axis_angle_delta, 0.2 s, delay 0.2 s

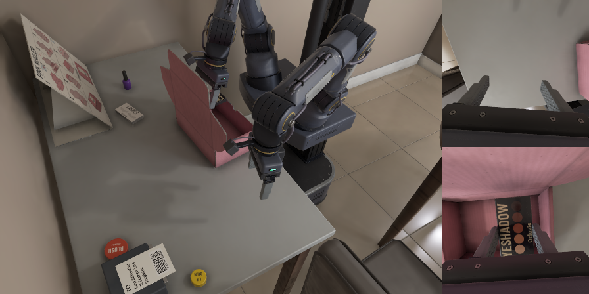R 454 61 125, 26 2 -97, 6 -100 0, 57. L 493 412 132, 4 -2 -100, -30 -96 0, 88. Base. Camera 832 794 800, -34 -58 -74, -86 50 1

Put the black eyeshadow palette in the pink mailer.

right position: 0.1 -0.1 -7.8; gripper: 4.6
left position: 0.0 0.0 0.0; rotation: 0.28 0.96 -0.04 0.1
base: 0.0 0.0 0.0
